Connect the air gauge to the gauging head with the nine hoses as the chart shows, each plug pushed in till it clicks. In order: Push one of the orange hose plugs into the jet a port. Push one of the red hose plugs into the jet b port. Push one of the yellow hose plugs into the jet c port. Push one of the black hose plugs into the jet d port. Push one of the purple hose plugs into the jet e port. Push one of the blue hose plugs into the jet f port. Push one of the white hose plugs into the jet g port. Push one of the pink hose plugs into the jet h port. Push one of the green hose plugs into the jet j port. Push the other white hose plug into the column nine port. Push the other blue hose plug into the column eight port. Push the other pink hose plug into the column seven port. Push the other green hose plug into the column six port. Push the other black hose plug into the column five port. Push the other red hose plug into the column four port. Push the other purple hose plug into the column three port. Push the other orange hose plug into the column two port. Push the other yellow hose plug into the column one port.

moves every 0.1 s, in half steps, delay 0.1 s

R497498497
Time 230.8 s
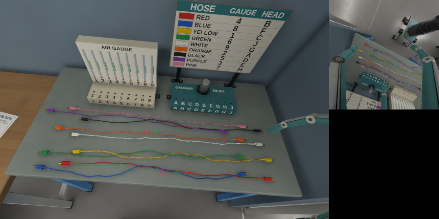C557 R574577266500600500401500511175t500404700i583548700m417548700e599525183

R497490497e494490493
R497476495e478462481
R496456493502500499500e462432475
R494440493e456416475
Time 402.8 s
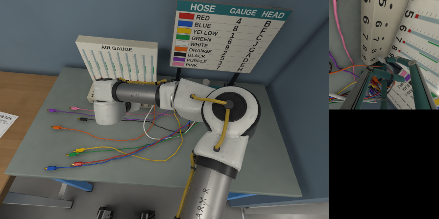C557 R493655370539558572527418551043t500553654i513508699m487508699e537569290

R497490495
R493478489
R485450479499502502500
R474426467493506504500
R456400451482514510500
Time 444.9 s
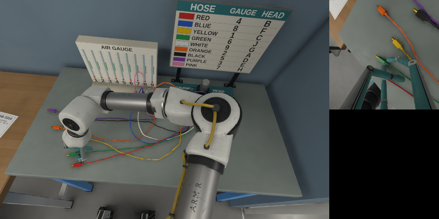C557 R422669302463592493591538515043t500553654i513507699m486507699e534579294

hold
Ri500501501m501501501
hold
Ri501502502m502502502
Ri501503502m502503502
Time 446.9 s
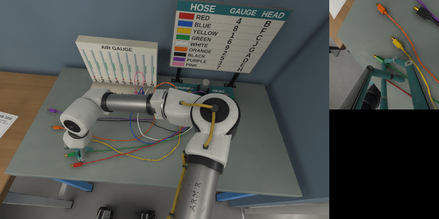C557 R422671302462592493591538515033t500553654i508502699m493503699e533580294

R505458513502496491500
R509438522504490483500
R514420536509480469500
R521412546512472456500e425412497
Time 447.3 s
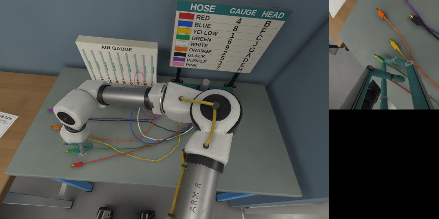C557 R423665304467594493592534518034t500553654i508503700m493503699e532576293

R528412559518466445500
R534418566524462437500
R539432573530458436500
R544446576535458437500
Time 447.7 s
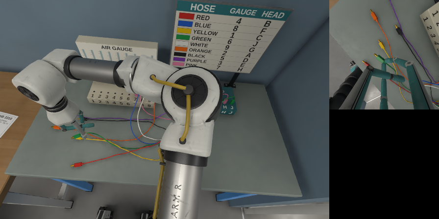C557 R431649316501600502591498541034t500553654i508504700m493503699e517561293

R552460582539458438500
R559472587543458439500
R564484590550456441500
R566494591553456447500e451458474
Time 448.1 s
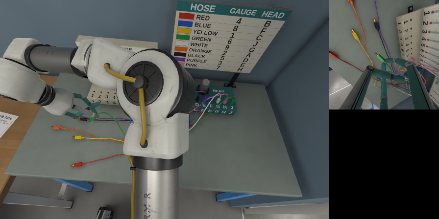C557 R443642333534590529570456556034t500553654i508505700m493503699e501549289

R566506589554456450500
R566516589556458456500
R563528588553460463500
R561534586550464468500e490530519
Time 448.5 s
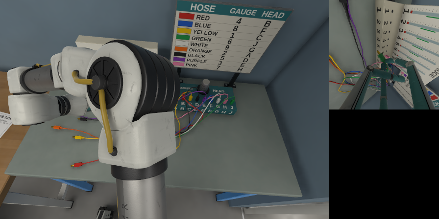C557 R456642352545562564537422550034t500553654i508506700m494501699e493543285

R553536576540470476500e510552533
R542538566527478485500e530566540
R531532552i490493496m505504499e532558534
R521526538507496496500i489494496m505503499
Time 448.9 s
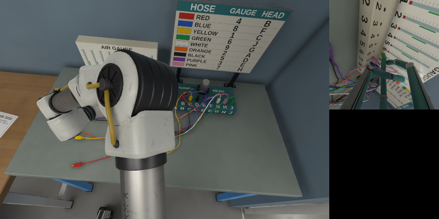C557 R465647367539541582519409536031t500553654i503509699m501497696e494550289

R509516522504498499500i487493495
R503508512
R499504504i488494495
R500500502
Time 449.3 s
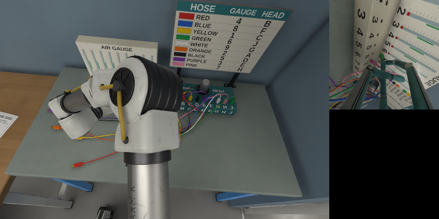C557 R467650371539538584518408534030t500553654i502508699m500497696e496555292

hold
hold
hold
R496496491
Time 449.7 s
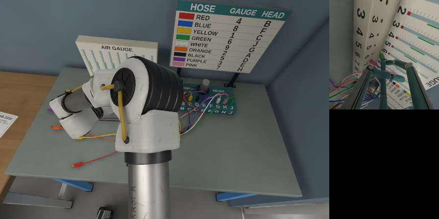C557 R468650372539538584518408534030t500553654i502508699m500497696e496555292

R492494481
R484488467496502501500
R477484452491506504500
R470482439482514510500
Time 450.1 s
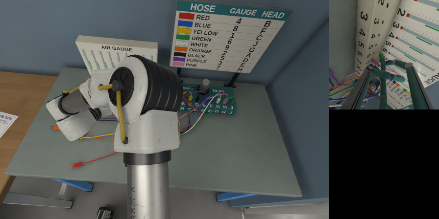C557 R466649368539540583518408535030t500553654i502508699m500497696e496554291

R466484434473520515500
R467484438464526521500
R468486442457530526500
R469488446454532531500
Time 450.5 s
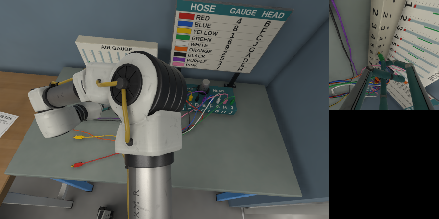C557 R461648357544557570532418547030t500553654i501508699m500497696e497551290

R469490448453534536500
R472494449455534537500
R474498451456534541500
R476500450458534542500
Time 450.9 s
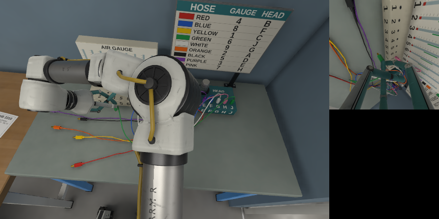C557 R456648346540581542558442557030t500553654i501508699m500497696e505554291

R478504450461534546500
R480506449464534547500
R480508449466534549500
R482512449469534550500
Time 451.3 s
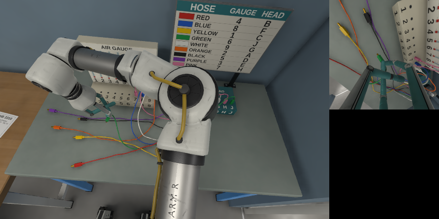C557 R451650335521597515581475552030t500553654i501508699m500497696e516561293

R484516448471534552500
R486520450475534553500e604568486
R486524450478534554500e610572477
R488528449482534555500e614580468
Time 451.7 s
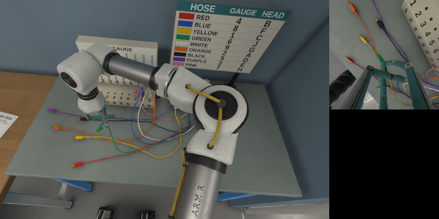C557 R446654325490599497593510535030t500553654i501508699m500497696e532571292

R486532448484532555500e612584460
R486538448487528548500
R482540449491524541500
R479544454494518528500
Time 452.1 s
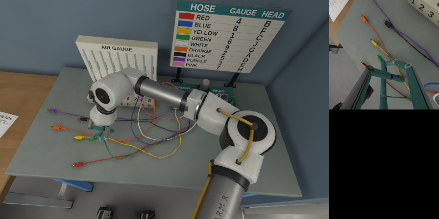C557 R442659316459591493590541516030t500553654i500508699m500497696e551584286

R476546458496510517500
R478540468498504509500
R482534477
R489522488
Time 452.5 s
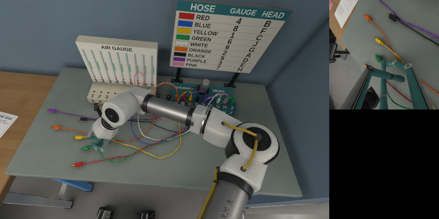C557 R438667310449586494586551509031t500553654i497508698m502496696e557593283

R492514494
hold
R497502497
hold
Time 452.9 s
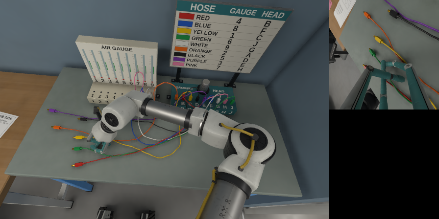C557 R437669309449586494585551509031t500553654i497508698m502496696e557595283

hold
Ri516500502m485511504
hold
Ri514499501
hold
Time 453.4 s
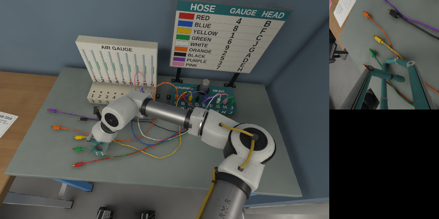C557 R437670309449586494585551509037t500553654i509508699m491504699e557595283

hold
Rm499501500
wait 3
R498490499500504500500
R496480499500508500500
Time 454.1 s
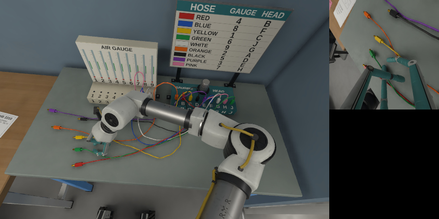C557 R437670309449586494585551509043t500553654i513508699m487508699e557595283

R493464497500514500500
R491454498500520500500
R490452500500524500500
R490460500500522500500e501462496
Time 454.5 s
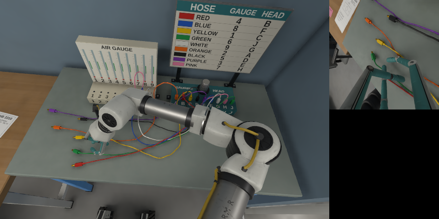C557 R436664309449586499586551501043t500553654i513508699m487508699e557591282

R492476500500514500500e498476499
R494490499500508500500
R495498497
hold
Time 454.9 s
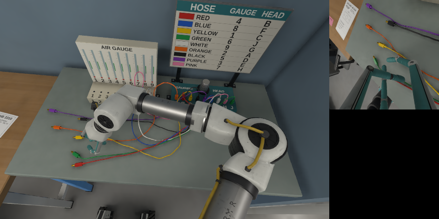C557 R435660310449586503585552494043t500553654i513508699m487508699e557586282

hold
hold
R490502492501504496500
R482506484501510494500
R469512470498520490500
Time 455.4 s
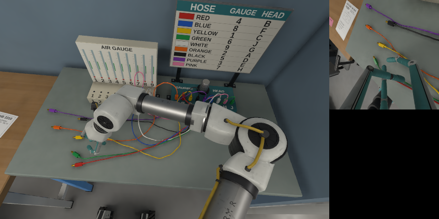C557 R435660310449586504586551493043t500553654i513508699m487508699e556586283

R460518460497528486500
R452520454496532484500
R453522455498532484500
R460524462499528486500
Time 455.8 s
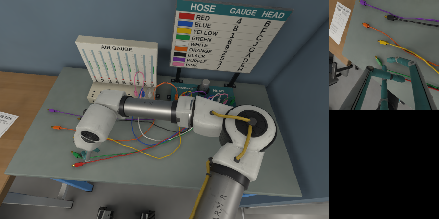C557 R429663304456589509587545480043t500553654i513508699m487508699e547579287

R473526473498522490500
R487522487
R498516500500506498500
R507508511
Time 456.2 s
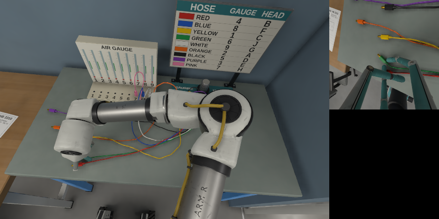C557 R424668300463592514586539467043t500553654i513508699m487508699e535574292

R507504513
R504502507e505498497
R498504499
R494504493
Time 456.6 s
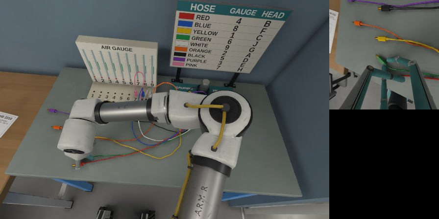C557 R426670302464592514586539466043t500553654i513508699m486508699e536575292

R494504493
R497504495
Ri500501501
Rm499501501
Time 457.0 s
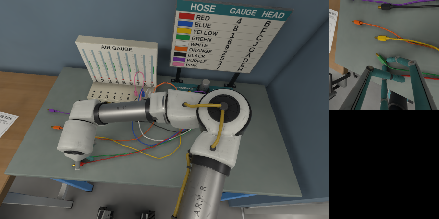C557 R425670301464592514586539466042t500553654i513507699m487507699e535574292

Ri500503502m498502502
Ri500504502m497503502
Ri501505502m497504502
Ri501506501m496504502
Ri486493496m513492496
Ri480489493m520488493
Ri485490494m517490494
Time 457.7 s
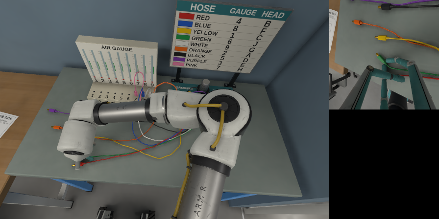C557 R425670301464592514586539466035t500553654i507504699m492504699e535574292

Ri485496495m515497495
Ri485500495m513501496
hold
Ri485499495
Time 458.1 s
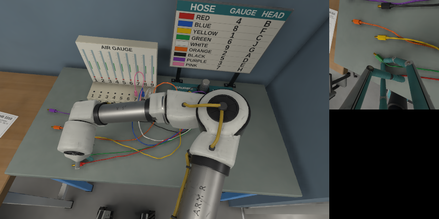C557 R425671301464592514586539466032t500553654i507501698m493500698e535574292

hold
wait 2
R500492502
R504484509500498498500
R509470521499494494500
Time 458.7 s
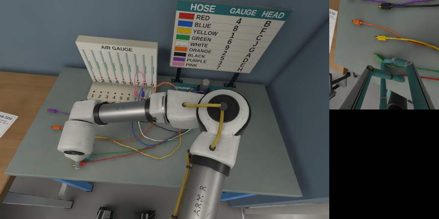C557 R425670301464592514586539466032t500553654i507501698m493501698e535574292

R514456534497486486500
R517446545495476479500
R518444551493468469500
R517446554491460463500
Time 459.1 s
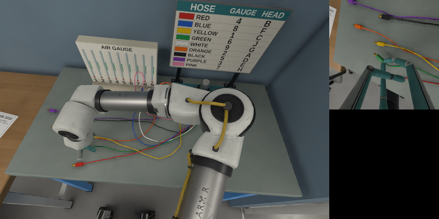C557 R429663307471595509592530474032t500553654i507501698m493501698e536572291

R517448554491454459500
R521452555492450459500
R526454558497446462500
R530458561501446469500
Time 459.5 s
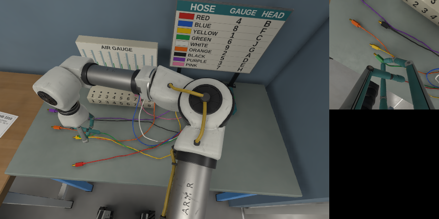C557 R434655317494600499600506500032t500553654i507501698m493501698e525568294

R532460560502446475500
R529468555504452472500
R523476546506460466500
R511486530511470458500
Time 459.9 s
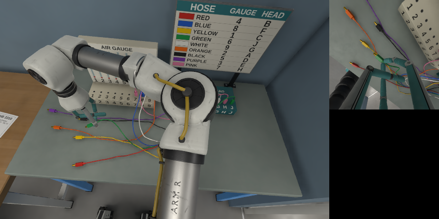C557 R441649327511599500594490531032t500553654i507501698m493501698e517565294

R502492518515480458500e408466494
R498494509515488466500e422472493
R497496505511492475500
hold
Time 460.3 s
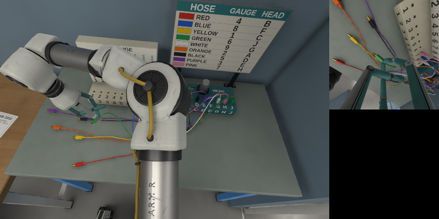C557 R444647332533594510585466540032t500553654i507501698m493501698e503560294

R500500500503498493500
hold
hold
hold
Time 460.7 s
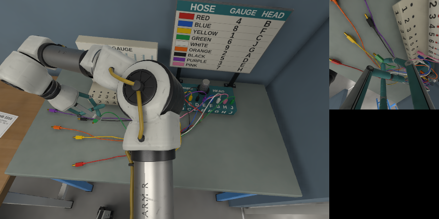C557 R444647332537592512583462541032t500553654i507501698m493501698e499559293

R500496502501498498500
R504494507504492493500
R508492517507484486500
R514490525511478477500
R521488536516470472500
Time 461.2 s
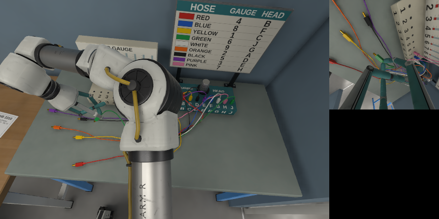C557 R446646334541590516578457545032t500553654i507501698m493501698e498558293

R524486544519466467500
R529486547522462464500
R534490548524460464500
R534494550527460465500
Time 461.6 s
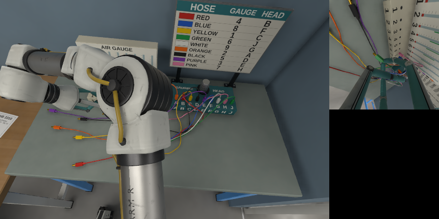C557 R451644344552578536557437553032t500553654i507501698m493501698e492554291

R536498549527462467500
R536502549528464469500
R536506551530464470500
R539514553533462472500
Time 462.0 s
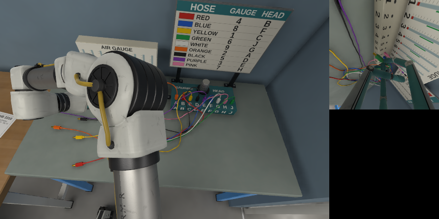C557 R458643354555559559531420551032t500553654i507501698m493500698e490551289

R539520555533462474500e509520512
R535524552528468477500e515532519
R530528549523474482500e520546526
R520526541516484488500e526546525
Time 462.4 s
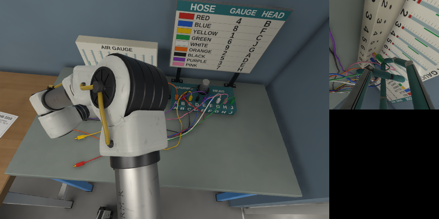C557 R465645365548539579508409540032t500553654i507501698m493500698e490552290

R514522532511490493500e523542521
R509514521e513528513
R505508511
hold
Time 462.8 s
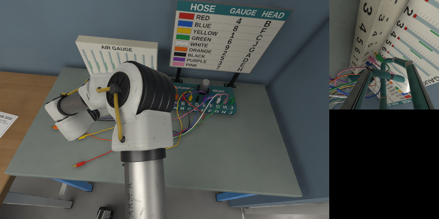C557 R467649371544532584502406535032t500553654i507502699m493500698e494559293

R498500500
hold
hold
hold
R495498497493500497500
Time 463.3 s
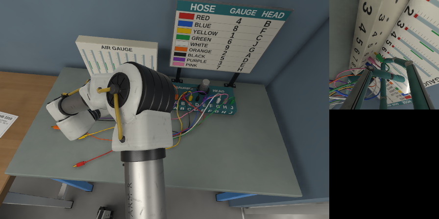C557 R468649372544532584502406534032t500553654i507502699m493500698e494560294

R493500497487500495500
R493500497487500495500
R495502497
R498504499
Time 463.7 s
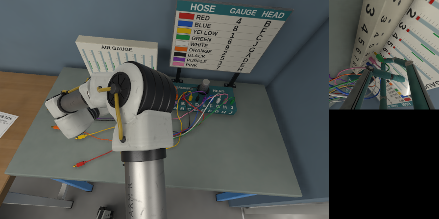C557 R467650372545535582500408540032t500553654i507502699m493500698e494559293

R500504500
R502504501
R502504501
R500508500
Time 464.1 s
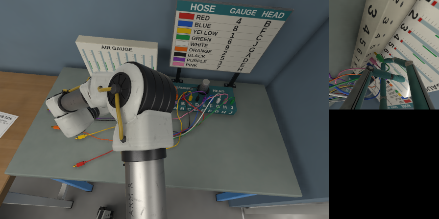C557 R467651372545536582500409541032t500553654i507502699m493500698e494560294

R497510497
hold
R497506497
hold
